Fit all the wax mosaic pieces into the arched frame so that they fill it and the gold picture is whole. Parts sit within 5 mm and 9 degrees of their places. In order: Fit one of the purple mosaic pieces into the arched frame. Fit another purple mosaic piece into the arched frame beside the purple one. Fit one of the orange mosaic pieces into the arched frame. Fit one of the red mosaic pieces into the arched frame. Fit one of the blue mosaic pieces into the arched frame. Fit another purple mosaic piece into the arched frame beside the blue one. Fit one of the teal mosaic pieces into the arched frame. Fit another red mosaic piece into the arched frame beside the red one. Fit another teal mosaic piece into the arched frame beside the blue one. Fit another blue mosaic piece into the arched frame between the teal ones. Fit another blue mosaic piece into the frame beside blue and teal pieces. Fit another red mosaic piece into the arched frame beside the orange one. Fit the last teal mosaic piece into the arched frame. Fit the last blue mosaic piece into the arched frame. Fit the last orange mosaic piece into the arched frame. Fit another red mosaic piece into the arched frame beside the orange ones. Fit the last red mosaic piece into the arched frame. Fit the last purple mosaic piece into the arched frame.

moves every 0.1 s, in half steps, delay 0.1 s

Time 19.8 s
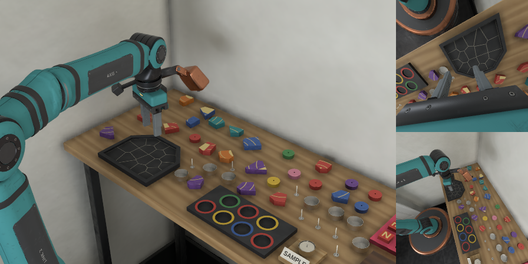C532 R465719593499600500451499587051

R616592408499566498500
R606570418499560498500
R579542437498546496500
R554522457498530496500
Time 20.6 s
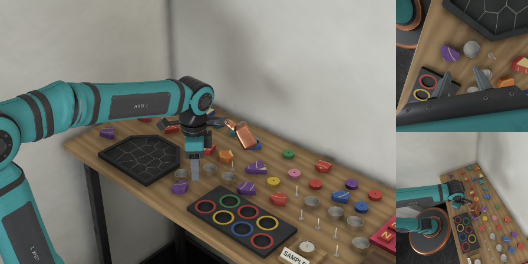C532 R492738573500600500502500600051

hold
hold
R489496497
R476494490
R450494479500502500500
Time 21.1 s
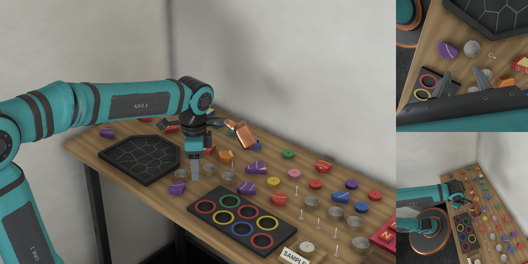C532 R491738573500600500502500600051

R430496472500504500500
R432504471
R449512477
R474528489
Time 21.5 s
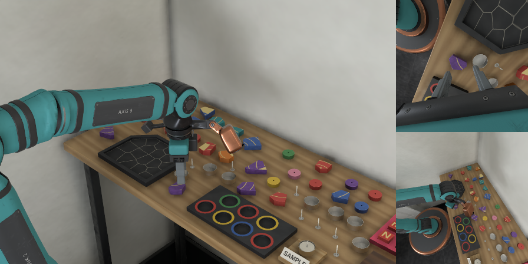C532 R481738569500600500504500600051

R488540495
R495540498
R499530498
R499516498
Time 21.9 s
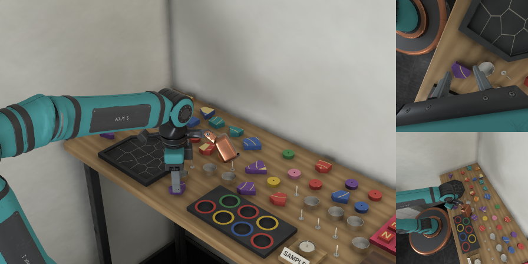C532 R479744568500600500504500600051

R499510498500500500479
hold
hold
hold
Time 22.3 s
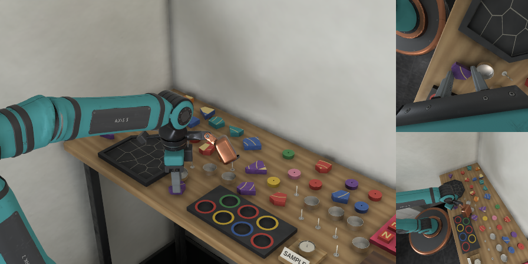C532 R479744568500600501504499600041

hold
hold
R500506500500500500510
R500506500500500500506
hold
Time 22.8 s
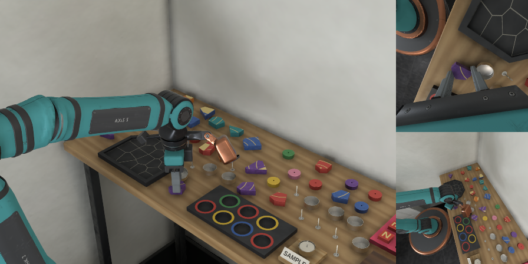C532 R479744568500600501504499600046

R499500498
R498494496
R498488496
R499484498
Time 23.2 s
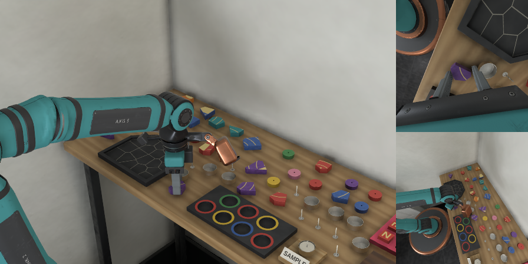C532 R479745568500600500504500600047

R499482498
R500484500
hold
hold
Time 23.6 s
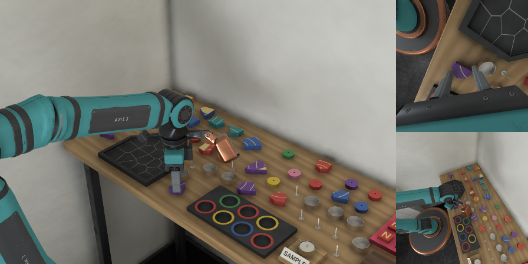C532 R479743568500600500504500600047

hold
hold
R497502499
R499506498500502500500
R499512498
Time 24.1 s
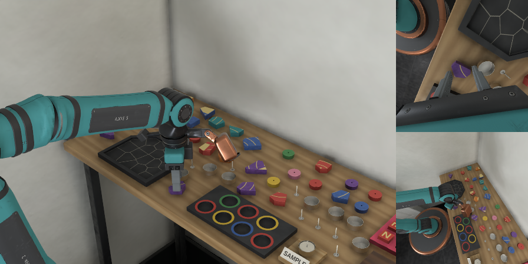C532 R479743568500600500504500600047

R499516498
hold
hold
hold
